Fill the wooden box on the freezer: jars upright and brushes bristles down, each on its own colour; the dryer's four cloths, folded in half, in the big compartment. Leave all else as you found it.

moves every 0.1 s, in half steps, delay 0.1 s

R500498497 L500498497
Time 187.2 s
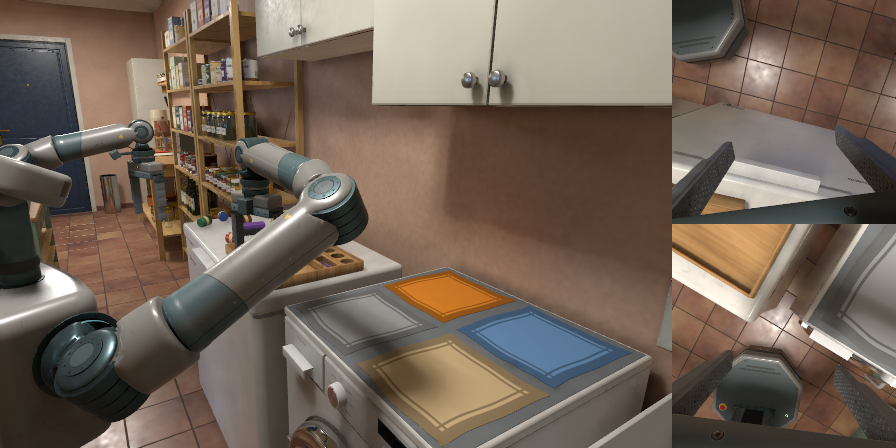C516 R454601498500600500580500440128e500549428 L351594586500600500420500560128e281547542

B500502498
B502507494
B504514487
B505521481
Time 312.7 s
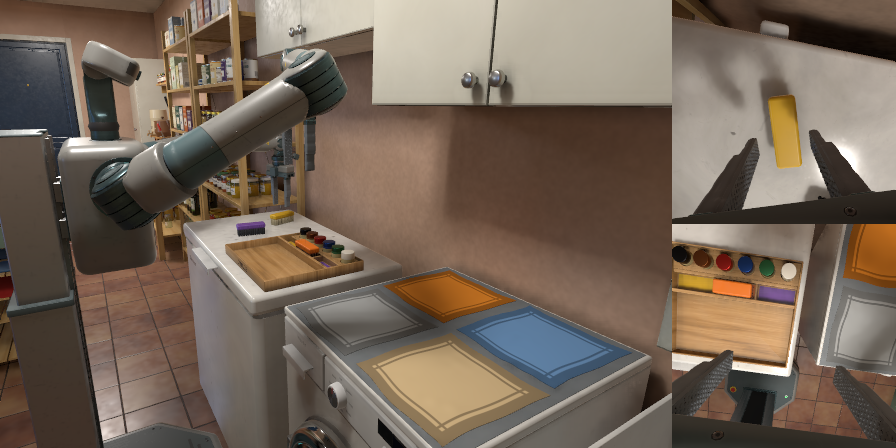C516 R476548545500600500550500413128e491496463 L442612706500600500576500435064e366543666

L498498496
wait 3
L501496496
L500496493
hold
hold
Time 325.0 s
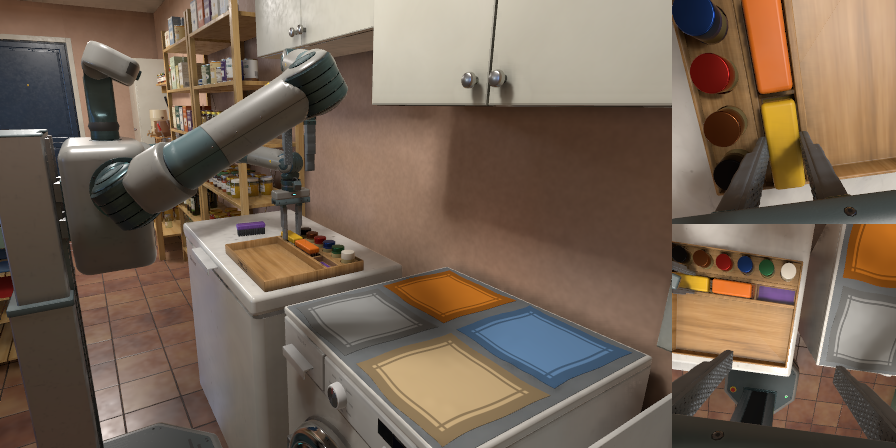C516 R476548545500600500550500413128e491496463 L462622620500600500414500450039e386545658

L498498499500500500497
L497496500500500500497
L497496500500500500497
L497496500500500500497
L498496499500500500497
L498498499500500500497
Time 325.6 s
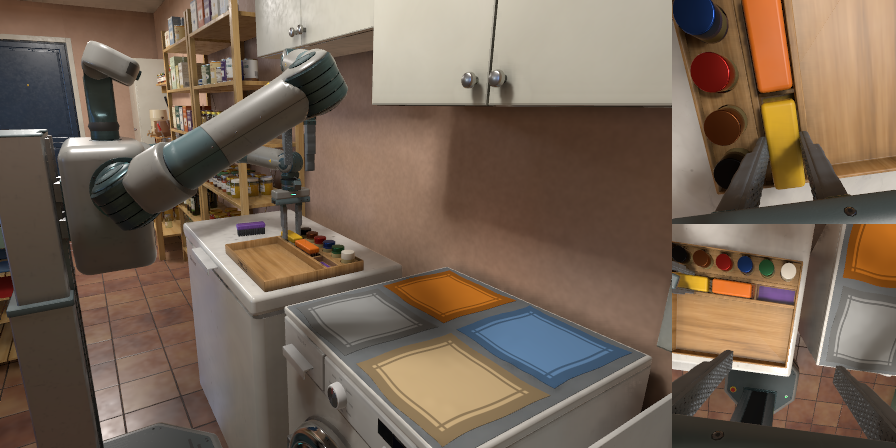C516 R476548545500600500550500413128e491496463 L461622620499600500414499450039e386545658

L498498499500500500497
L498498499500500500497
L498498499501500498510
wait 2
L498498496500500500500
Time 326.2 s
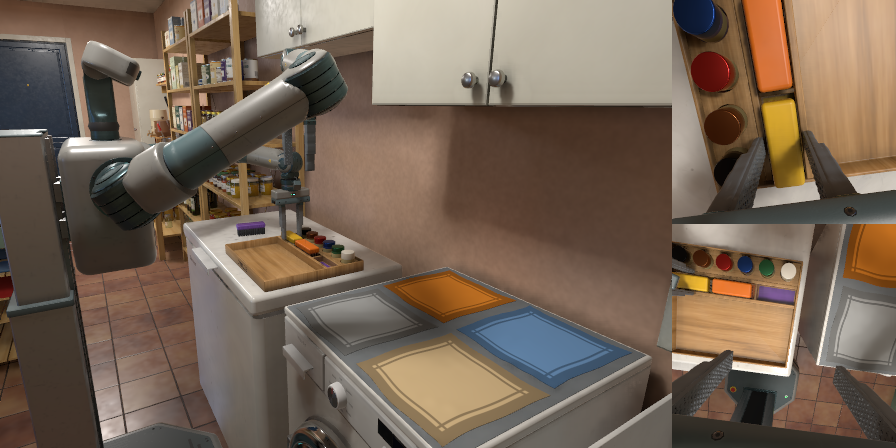C516 R476548545500600500550500413128e491496463 L461622620500600500414500450049e386545658

hold
hold
L498498499
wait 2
L498490499
L498478499
L498454499
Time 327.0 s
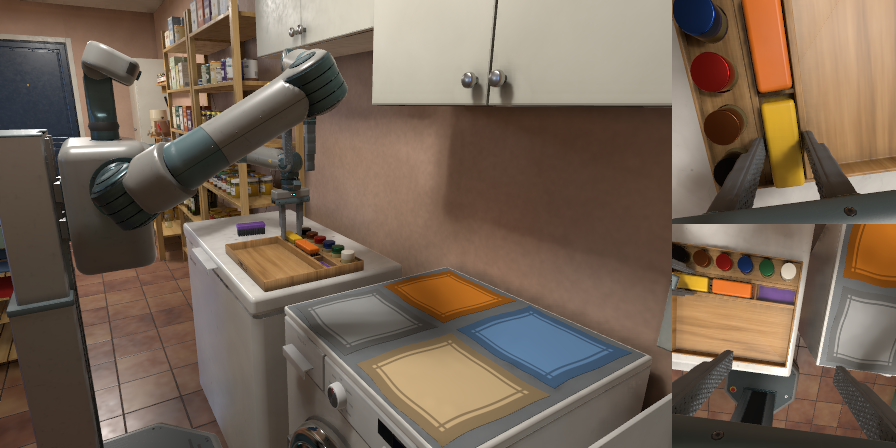C516 R476548545500600500550500413128e491496463 L461622620500600500414500450049e386545658

L497434500500498500500
L490422507500492500500
L478424516500482500503
L464446529500470500500
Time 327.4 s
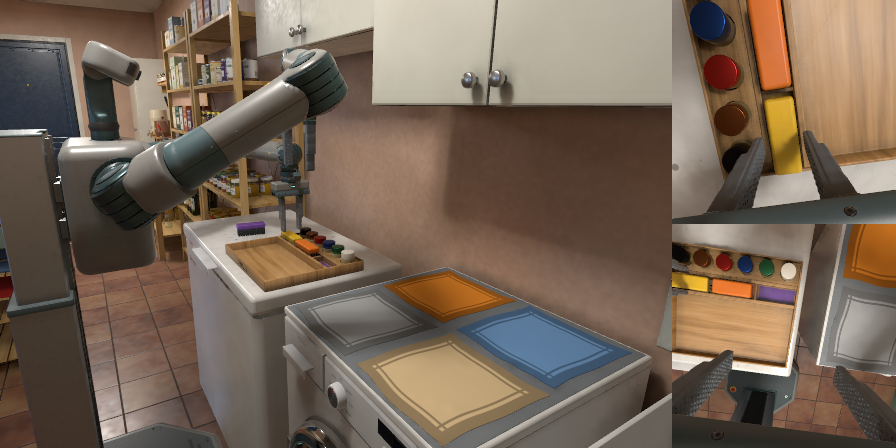C516 R476548545500600500550500413128e491496463 L461613620500600500414500449049e385541658

L453468540500460500500
L449486547500454500500e445490522
L446494550500452500500
L445498549502452501500
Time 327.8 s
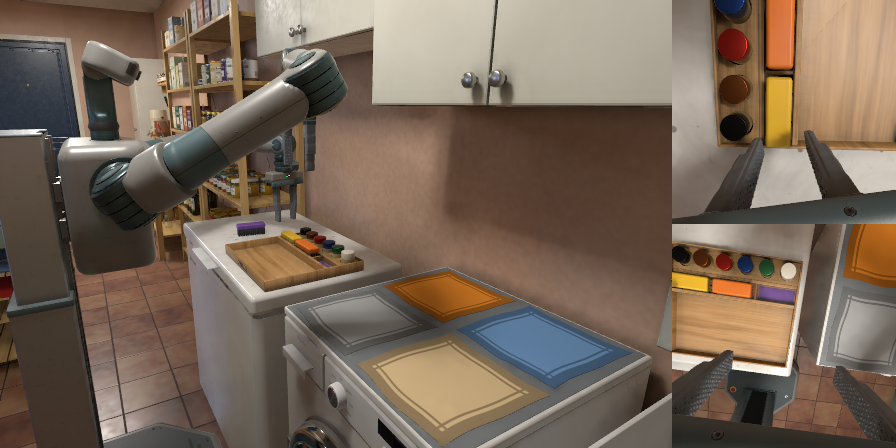C516 R476548545500600500550500413128e491496463 L455607626500600500426500433052e377538661

L444500551502452501503
L444498551502452501500
L444498551500452500500
L445498549500452500500
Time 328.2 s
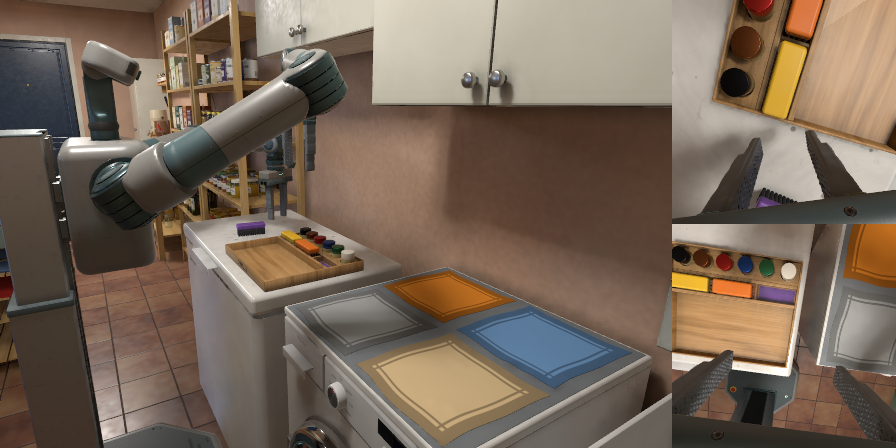C516 R476548545500600500550500413128e491496463 L446607634500600500446500416055e367538665

L445498549500452500503
L445498549500452500500
L445498549500452500500
L445498549500452500500
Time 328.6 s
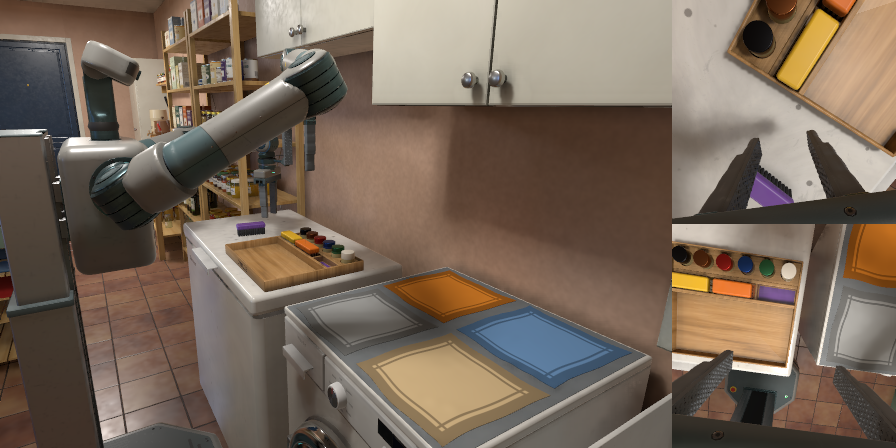C516 R476548545500600500550500413128e491496463 L438607642500600500470500405058e356539667

L445498549500452500503e441502507
L445498549502452501500e442500505
L445500549502452501500
L445500549500452500500
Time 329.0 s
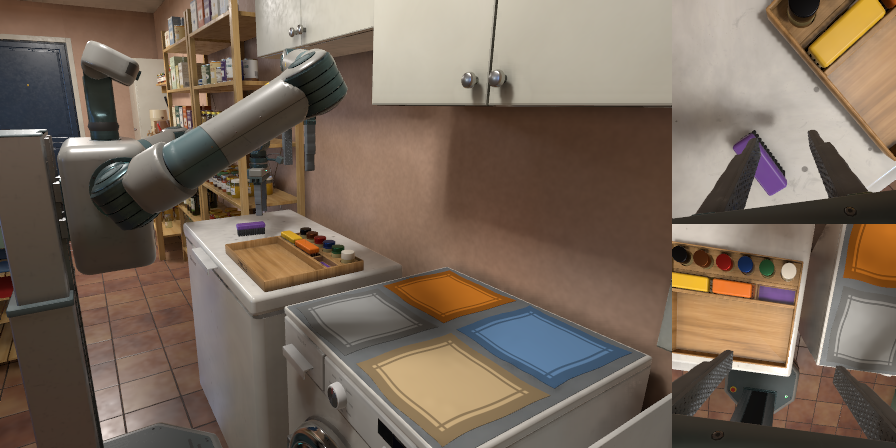C516 R476548545500600500550500413128e491497463 L429607651500600500497500400061e345539669

L445500549500452500503
L446508547500452500500
L451516544502458501500
L464524529502470501500
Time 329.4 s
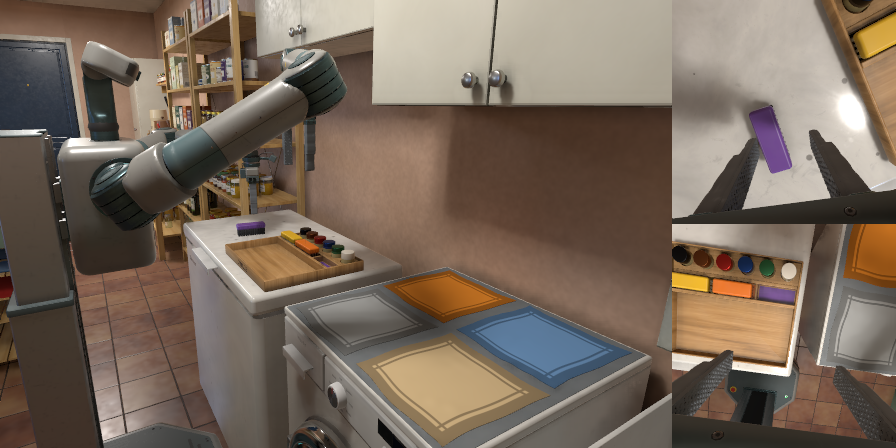C516 R476548545500600500550500413128e490497463 L420608659500600500523500403064e335541669

L481526516
L492520504
L497510500500498500500
hold
